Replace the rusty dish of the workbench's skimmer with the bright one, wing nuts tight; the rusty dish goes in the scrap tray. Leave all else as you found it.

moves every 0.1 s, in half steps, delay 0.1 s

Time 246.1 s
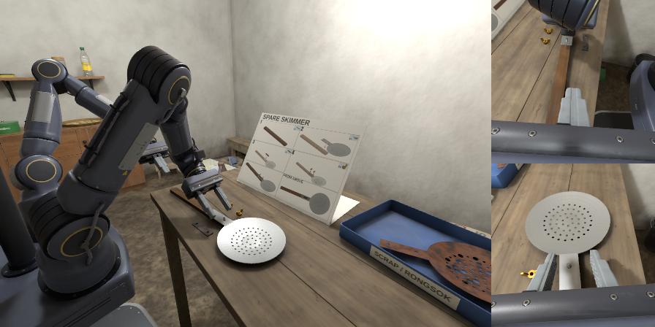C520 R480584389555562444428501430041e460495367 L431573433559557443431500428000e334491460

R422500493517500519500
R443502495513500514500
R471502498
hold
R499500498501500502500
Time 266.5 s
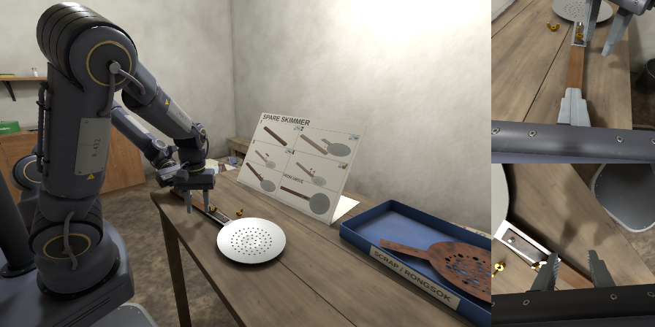C520 R463590400500600500400500501040e449486338 L450591424562555444433500426000e357509476

R510500528
R517500514
R528500505
R534500498
R531500491
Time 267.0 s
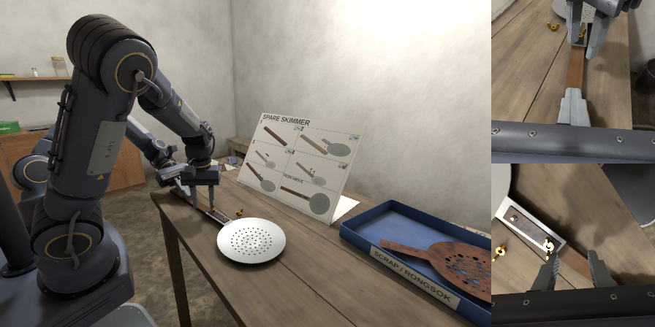C520 R467590406500600500400500501040e454489342 L450591424562555444433500426000e357509476

R519500483
R509500476
R502500471
R496500462
R493500459
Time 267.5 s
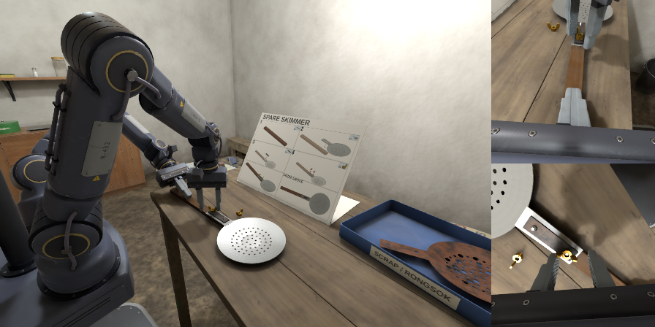C520 R471590402500600500400500501040e452488340 L450591424562555444433500426000e357509477

R489500470
R483500486
R472500495
R465498500
R468498507
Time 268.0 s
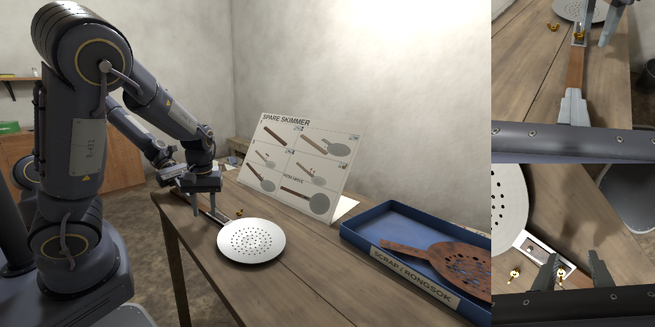C520 R468590395500600500400500501041e447486336 L450591424562555444432500426000e357509477

R480500515
R491502524
R498500529
R504500538
R505500541
